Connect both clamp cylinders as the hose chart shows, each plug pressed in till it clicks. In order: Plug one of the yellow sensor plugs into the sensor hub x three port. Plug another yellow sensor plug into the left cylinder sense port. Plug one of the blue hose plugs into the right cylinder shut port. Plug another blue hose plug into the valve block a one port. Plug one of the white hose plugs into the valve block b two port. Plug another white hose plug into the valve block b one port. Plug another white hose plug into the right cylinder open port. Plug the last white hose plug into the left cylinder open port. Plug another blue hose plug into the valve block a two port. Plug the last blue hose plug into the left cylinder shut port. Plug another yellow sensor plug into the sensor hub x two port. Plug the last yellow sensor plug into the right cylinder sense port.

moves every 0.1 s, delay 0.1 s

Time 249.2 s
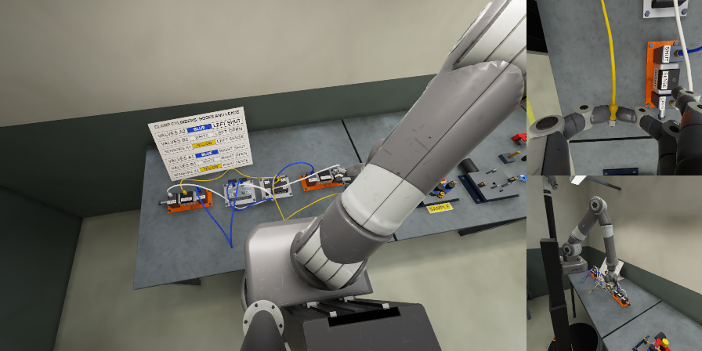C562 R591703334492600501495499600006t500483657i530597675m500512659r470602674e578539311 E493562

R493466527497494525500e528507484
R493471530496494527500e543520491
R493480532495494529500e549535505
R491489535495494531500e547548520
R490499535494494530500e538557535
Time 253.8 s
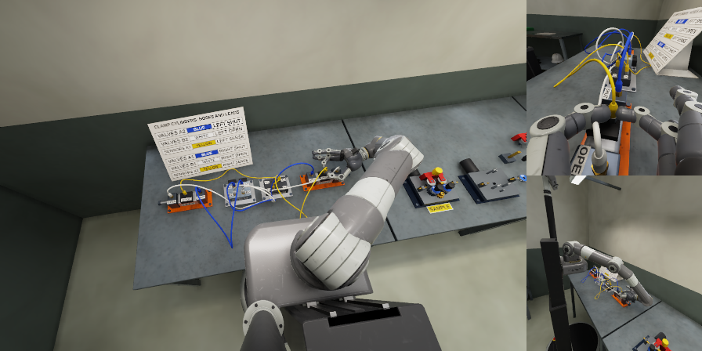C562 R579725373409527469468500595005t500483658i530595676m500512660r470602674e606637335 E493562

hold
R501502499t500514492m500479487r500503498
R501502499500499500500t500509495i500506497m500486491
R501503499t500497499i500517491m500502497r500512492
Rt500488500i500522486m500514500r500519486
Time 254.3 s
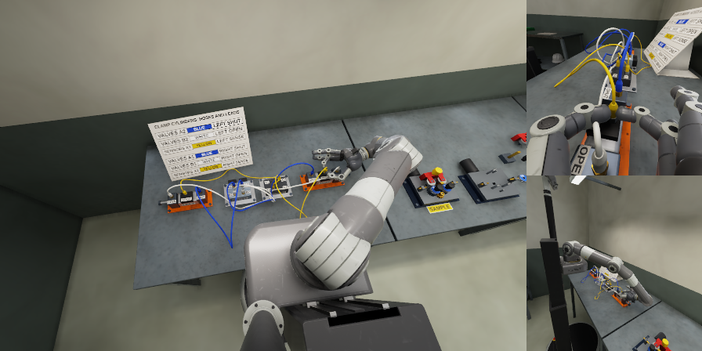C562 R580725373409526468467500595006t500483658i530598675m500512660r470601675e606638335 E493562

R501502499t500486500i500517489m500517500r500519487
Rt500486500i500514490m500515501
R501499500t500489501i500510492m500506500r500506495
R503491500t500492500r500507494
R506482501i500502498
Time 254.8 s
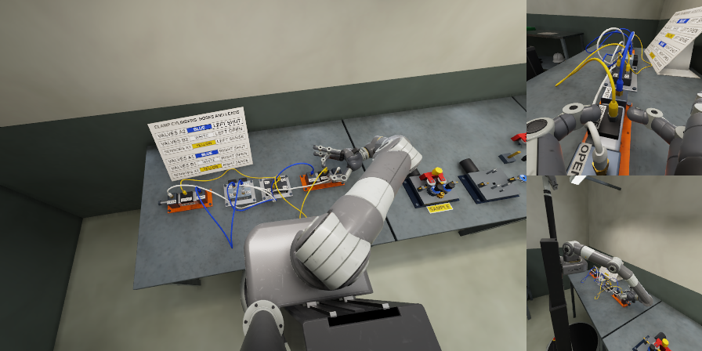C562 R580725373409527468467501594037t500468657i530623658m500529660r470620661e606638335 E493562

R510468503501500499500
R514456505502500497500t500499500
R517452506504500492500t500501500
R517456506505500487500t500504500
R517458507505500485500t500505500
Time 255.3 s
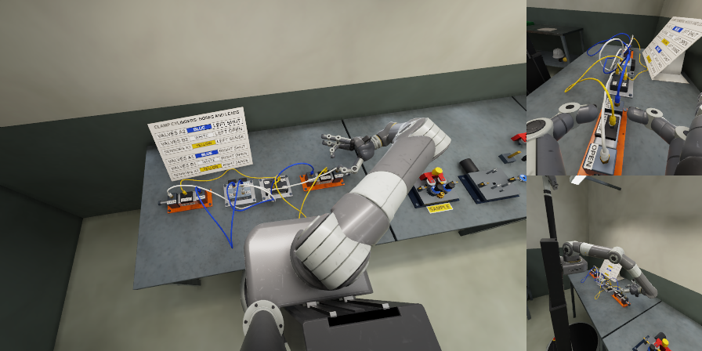C562 R587706375412536470468499595040t500465657i530624657m500529660r470624657e609617334 E493562

R518458507505499485500
R520457507505499486500
R520455507505500487500
R517458506503500490500
R514464505502500494500
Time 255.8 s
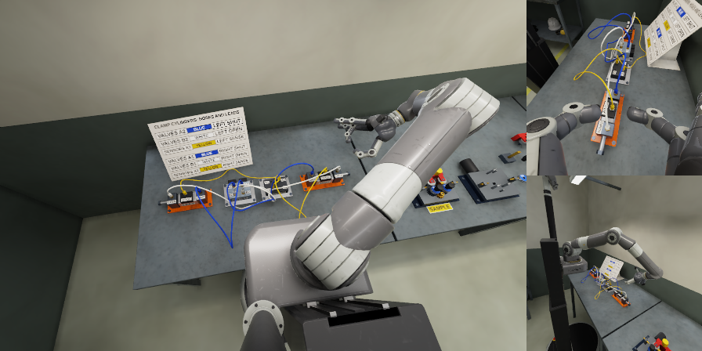C562 R597685379424559474467499595036t500469657i530624657m500529660r470624657e606585330 E493562

R510474504501499497500
R506482502
R502491501
hold
R500500500
